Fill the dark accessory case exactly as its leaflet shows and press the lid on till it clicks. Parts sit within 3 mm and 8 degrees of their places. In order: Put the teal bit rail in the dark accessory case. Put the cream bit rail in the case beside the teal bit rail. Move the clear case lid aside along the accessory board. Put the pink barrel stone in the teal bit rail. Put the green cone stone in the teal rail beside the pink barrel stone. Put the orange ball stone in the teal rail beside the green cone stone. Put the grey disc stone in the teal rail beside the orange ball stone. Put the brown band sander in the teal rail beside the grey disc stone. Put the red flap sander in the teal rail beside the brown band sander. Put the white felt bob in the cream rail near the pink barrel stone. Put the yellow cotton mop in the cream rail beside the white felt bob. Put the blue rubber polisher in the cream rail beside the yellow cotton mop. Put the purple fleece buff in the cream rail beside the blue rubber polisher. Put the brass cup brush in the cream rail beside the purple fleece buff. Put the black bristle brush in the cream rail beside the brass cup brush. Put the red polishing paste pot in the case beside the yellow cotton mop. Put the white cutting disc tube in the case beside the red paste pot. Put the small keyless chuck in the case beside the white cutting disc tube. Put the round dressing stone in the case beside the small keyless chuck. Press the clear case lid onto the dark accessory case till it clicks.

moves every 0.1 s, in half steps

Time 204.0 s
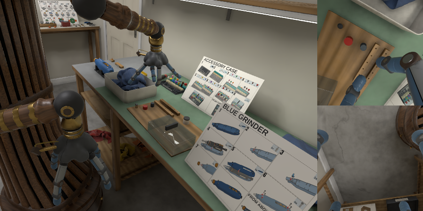C530 R443649386500600500533500594195t500390679i609500679m500609679r391500679e341596370 L504622534506600505472497596034t500529678i645500658m500475677r359500662e443518452

L474518477500522500500t500499500i501500500m500498501r496500496
L473520479500522500500t500499500i501500499m500499500r495500496
L473524479503520500500t500497499i499500500m500502499r498500498
L471526480503516500500t500500501i502500498m500497502r496500496
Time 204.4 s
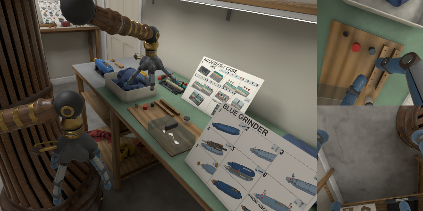C530 R443649386500600500533500594195t500390679i609500679m500609679r391500679e341596370 L498628528506600506487495599029t500526677i641500662m500477676r357500660e435522448

L473528479500512500500m500496502
L475530482500508500500i505500496
L479530486i505500496r499500499e479512495
L482530489i503500497e486508496
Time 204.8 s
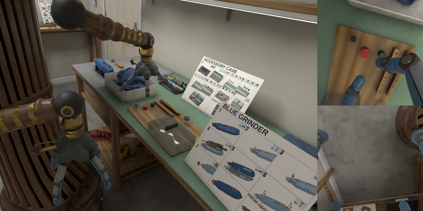C530 R443649386500600500533500594195t500390679i609500679m500609679r391500679e341596370 L494634524507600506492495600035t500528679i645500658m500473679r354500657e428526446

L489526494i501500499
L493524498i501500499
L497520500i503500498
L499516501
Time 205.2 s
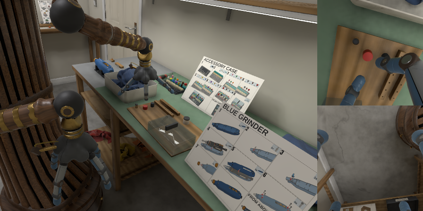C530 R443649386500600500533500594195t500390679i609500679m500609679r391500679e341596370 L493639523506600506492495600036t500528679i645500658m500472679r354500657e426529446

L499508501i501500499
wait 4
L498500504
hold
hold
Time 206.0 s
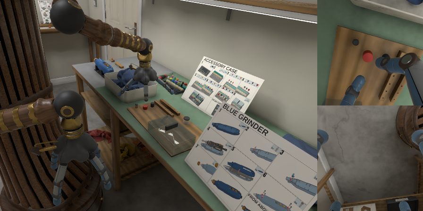C530 R443649386500600500533500594195t500390679i609500679m500609679r391500679e341596370 L492640523506600506492495600036t500528679i646500658m500472679r354500657e426530446

hold
L498514504
L497528506500502500500e505516506
L497538506
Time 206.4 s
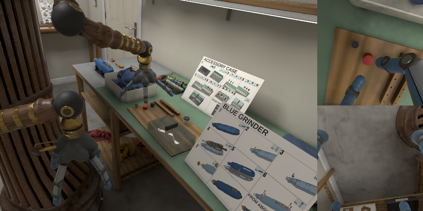C530 R443649386500600500533500594195t500390679i609500679m500609679r391500679e341596370 L492643524506600506493495600036t500528679i646500658m500472679r354500657e426532447

L497542503
L497542503
L499536501
L497528503e505512506
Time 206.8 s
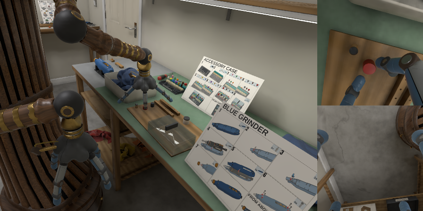C530 R443649386500600500533500594195t500390679i609500679m500609679r391500679e341596370 L492653524506600506493495600036t500528679i646500658m500472679r354500657e426538449

L497520503e507506505
L500510503e503506503
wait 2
Lt500497500m500503500
Lt500495500m500505500
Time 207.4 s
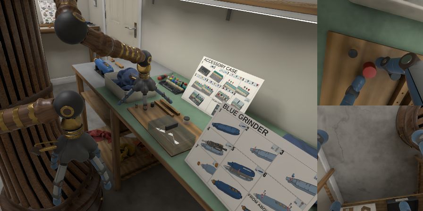C530 R443649386500600500533500594195t500390679i609500679m500609679r391500679e341596370 L492655524506600506493495600035t500527679i646500658m500473679r354500657e427539449

Lt500495500
Lt500495500m500505500
Lt500495500m500505500
Lt500499499m500502499
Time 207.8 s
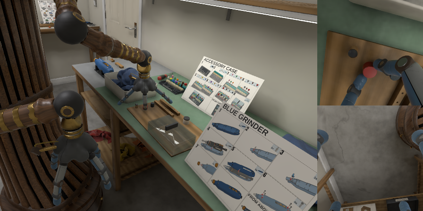C530 R443649386500600500533500594195t500390679i609500679m500609679r391500679e341596370 L492655524506600506493495600025t500522680i646500658m500477680r354500657e427539449

Lt500496497i498500502m500506496r503500503
Lt500494496i493500506m500510494r508500506
Li493500506m500509495
Li492500506m500508496r508500506
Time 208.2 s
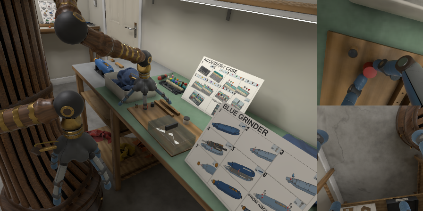C530 R443649386500600500533500594195t500390679i609500679m500609679r391500679e341596370 L492655524506600506493495600023t500521678i641500662m500478678r361500663e427539449

Li492500506r508500506
Li492500506r508500505
Li492500505r508500505
L499496501i492500505r508500505
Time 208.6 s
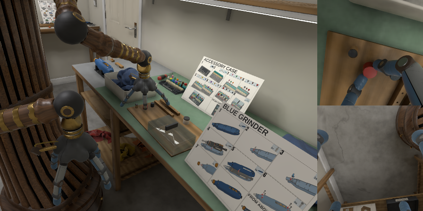C530 R443649386500600500533500594195t500390679i609500679m500609679r391500679e341596370 L492655524506600506493495600023t500521678i631500669m500478678r370500669e427539449

L500480503i493500504r507500504
L503460506i492500504r508500504
L506442513r508500504e512468495
L512428522i494500503e523460498
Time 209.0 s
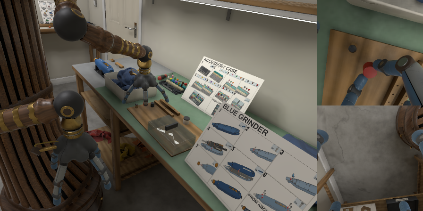C530 R443649386500600500533500594195t500390679i609500679m500609679r391500679e341596370 L493647525507600506493495600023t500521678i622500674m500478678r379500674e427535448

L522422537499500501500i494500503r504500503e539460505
L531422550500500503500r504500502e554468516
L539430564e567476526
L544436573500500503500e576482537
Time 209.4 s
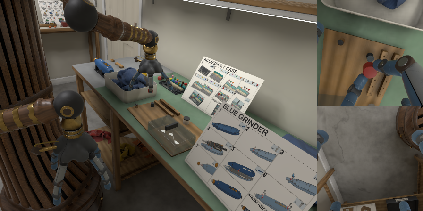C530 R443649386500600500533500594195t500390679i609500679m500609679r391500679e341596370 L499630535506600506493495600023t500521678i616500677m500478678r384500677e438528451

L547446579e581488545
L548454583500500503500e582494552
L548462586500500503500e583496560
L548466589500500503500e582496564
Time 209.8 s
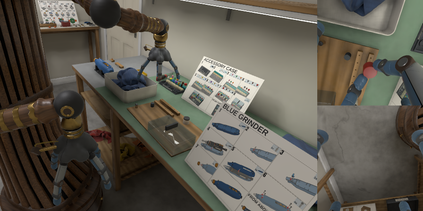C530 R443649386500600500533500594195t500390679i609500679m500609679r391500679e341596370 L510620552503600505493495600023t500521678i616500677m500478678r385500677e457525462

L546472590e577498568
L546476593501500501500e573498572
L542480594500500503500e570502577
L537486598e567504583
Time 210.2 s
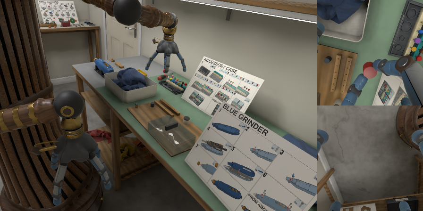C530 R443649386500600500533500594195t500390679i609500679m500609679r391500679e341596370 L520615572500600505494495600023t500521678i616500677m500478678r385500677e474525478

L530492602500498500500e561508585
L523498603500498503500e555510588
L513510604e548516589
L503522602501500501500e539522586
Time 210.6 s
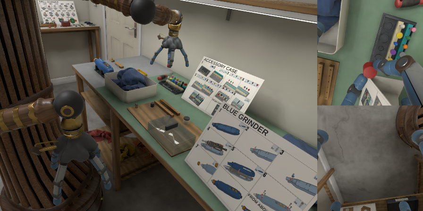C530 R443649386500600500533500594195t500390679i609500679m500609679r391500679e341596370 L526615595498600504493495600023t500521678i616500677m500478678r385500677e486526498

L494538595e530532581
L487554584500500500500e522536575
L487572569e512546567
L490584552500500500500e502552552
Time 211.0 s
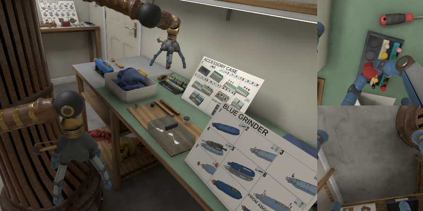C530 R443649386500600500533500594195t500390679i609500679m500609679r391500679e341596370 L524626614496600504493496600023t500521678i616500677m500478678r385500677e492534516

L494586532m502508497e495550537
L495580518503500500500e492546524
L495570507e489540515
L497558503e491530511
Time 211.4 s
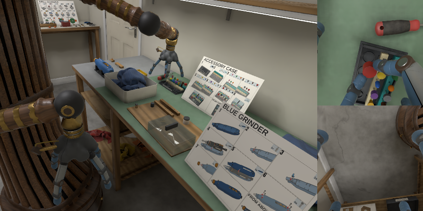C530 R443649386500600500533500594195t500390679i609500679m500609679r391500679e341596370 L524644619495600505493495600023t500521678i616500677m501478679r385500677e491544523

L497544500m499508496e492526510
L497532500e494520505
L499516499e497510503
L499504499e499504501
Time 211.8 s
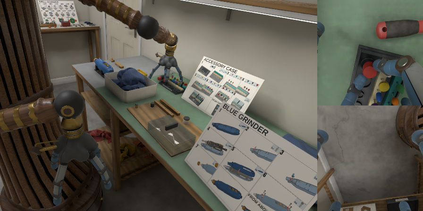C530 R443649386500600500533500594195t500390679i609500679m500609679r391500679e341596370 L524652619495600505493495600023t500521678i616500677m500478679r385500677e490548525

Le500500500
L497498500
hold
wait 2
L499498499
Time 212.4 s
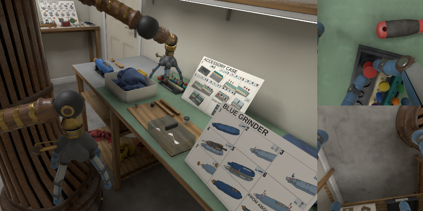C530 R443649386500600500533500594195t500390679i609500679m500609679r391500679e341596370 L524652619496600505493495600023t500521678i616500677m500478679r385500677e489548524

hold
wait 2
L496500501
L493502501
L492506500
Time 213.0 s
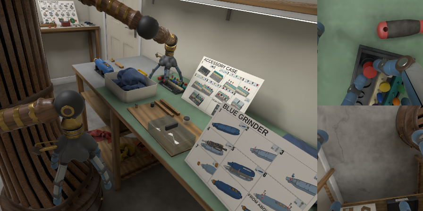C530 R443649386500600500533500594195t500390679i609500679m500609679r391500679e341596370 L523652619496600505493495600023t500521678i616500677m500478679r385500677e489548524

L493508498
L496506501
L499504501
L500504503
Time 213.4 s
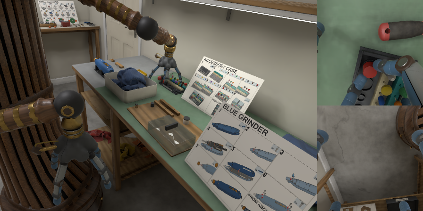C530 R443649386500600500533500594195t500390679i609500679m500609679r391500679e341596370 L523654619496600505493495600023t500521678i616500677m500478679r385500677e489549524

L501502501
L503500497
L503500497
L501502501
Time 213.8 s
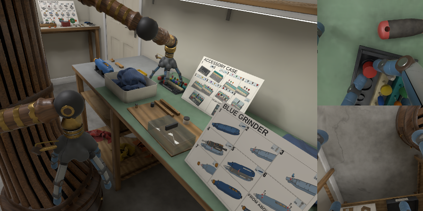C530 R443649386500600500533500594195t500390679i609500679m500609679r391500679e341596370 L523655618495600505493495600023t500521678i616500677m500478679r385500677e489549524

L497502503
hold
L497500500
hold
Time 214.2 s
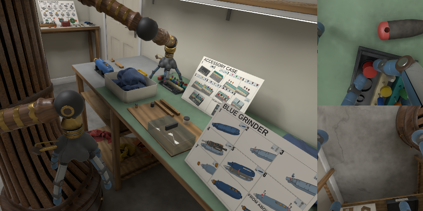C530 R443649386500600500533500594195t500390679i609500679m500609679r391500679e341596370 L523655619496600505493495600023t500521678i616500677m500478679r385500677e489550525

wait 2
Lt500497498m500505497
Lt500499500m500501500
Lt500501500m500499500
Lt500502500m500499500
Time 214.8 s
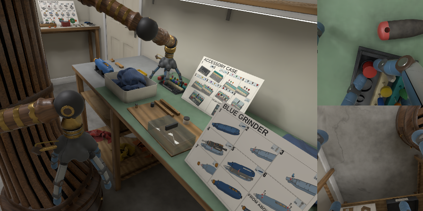C530 R443649386500600500533500594195t500390679i609500679m500609679r391500679e341596370 L523655619496600505493495600025t500522679i616500677m500477679r385500677e489550525

Lt500502500m500498500
Lt500502500m500498500
Li509500496r491500496
Lt500501500i517500491r483500491
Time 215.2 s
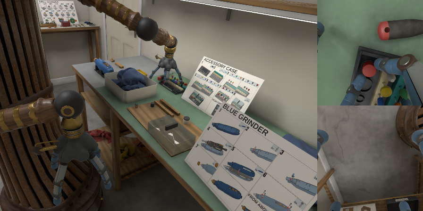C530 R443649386500600500533500594195t500390679i609500679m500609679r391500679e341596370 L523655619496600505493495600030t500525679i618500676m500475679r383500676e489550525

L497492500t500501500i521500487m500499500r483500491
L497474500i518500487r484500489
L501452499t500504500i512500491m500496500r486500490
L507434499t500505500i508500493m500495500r488500491e513462491
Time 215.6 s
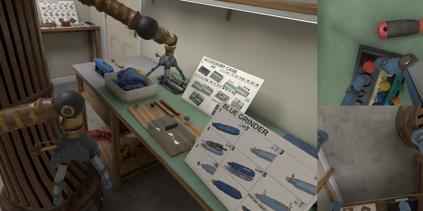C530 R443649386500600500533500594195t500390679i609500679m500609679r391500679e341596370 L524650618496600505493495600033t500526679i641500662m500474679r362500664e489548523

L514420498i505500496r492500494
L520408490499502501500
L521408473t500501500i504500496r499500499e508450474
L514414453i502500498e502448455
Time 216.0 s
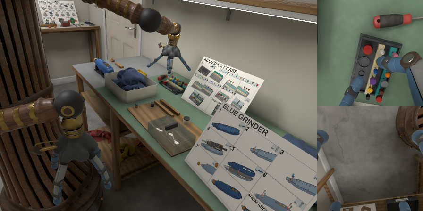C530 R443649386500600500533500594195t500390679i609500679m500609679r391500679e341596370 L528631615496600505494495600041t500530679i645500659m500470679r354500658e492537519

L502424436i502500498
L491438422499502501500r498500498
L483450410e474470421
L477462405497502503500e466472415
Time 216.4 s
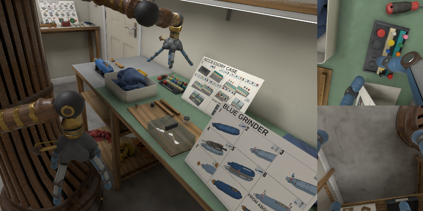C530 R443649386500600500533500594195t500390679i609500679m500609679r391500679e341596370 L527617599496600504495495600041t500531679i644500659m500470679r356500659e488529502

L475470401e460478417
L476480398497502503500e455480417
L478486398e452486422
L481490398497502503500e447486424
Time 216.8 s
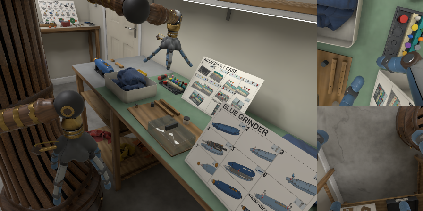C530 R443649386500600500533500594195t500390679i609500679m500609679r391500679e341596370 L522612576495600503496496600041t500531679i644500659m500470679r356500659e478524483

L486494397e446490431
L493500396497502503500e445490436
L497506398e448492445
L505512398499502501500e450492451
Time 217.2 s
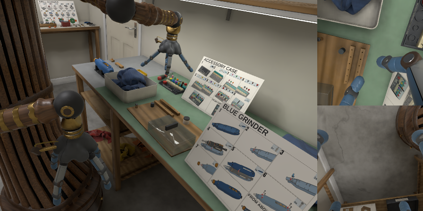C530 R443649386500600500533500594195t500390679i609500679m500609679r391500679e341596370 L520612553494600503497497600041t500531679i644500659m500470679r356500659e465521468

L514518402497504500500
L522522402
L530526405497502503500e474504480
L536532411497502503500e485504489
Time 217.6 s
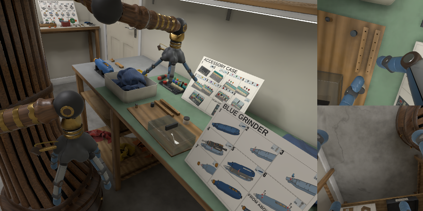C530 R443649386500600500533500594195t500390679i609500679m500609679r391500679e341596370 L525617531493600502499498600041t500531679i644500659m500470679r356500659e456522461

L541536414497502500500
L544538417
L547540420497502500500
L551544425e513520515
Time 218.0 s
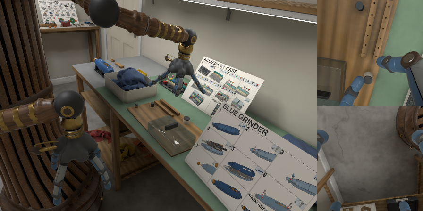C530 R443649386500600500533500594195t500390679i609500679m500609679r391500679e341596370 L535625511492600501501499600041t500531679i644500659m500470679r356500659e454526460

L552548432497502497500e516520518
L548546440
L539546451
L531544466
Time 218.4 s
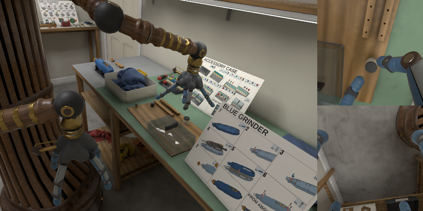C530 R443649386500600500533500594195t500390679i609500679m500609679r391500679e341596370 L545636497492600501501499600041t500531679i644500659m500470679r356500659e457531464

L522540477
L513534491
L506526497e513510515
L501512501e512504511
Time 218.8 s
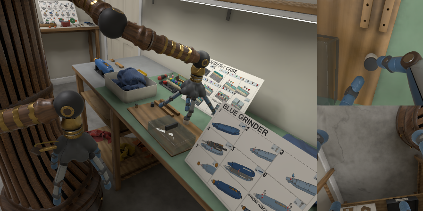C530 R443649386500600500533500594195t500390679i609500679m500609679r391500679e341596370 L549644493493600501502500600041t500531679i644500659m500470679r356500659e460535468

hold
hold
hold
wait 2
L498500504
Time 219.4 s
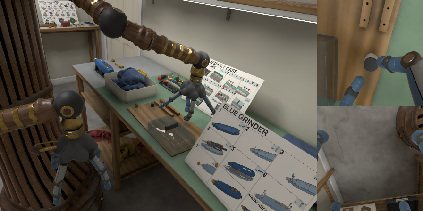C530 R443649386500600500533500594195t500390679i609500679m500609679r391500679e341596370 L549644493493600500501500600041t500531679i644500659m500470679r356500659e460535468

L500500506
hold
hold
L497498503
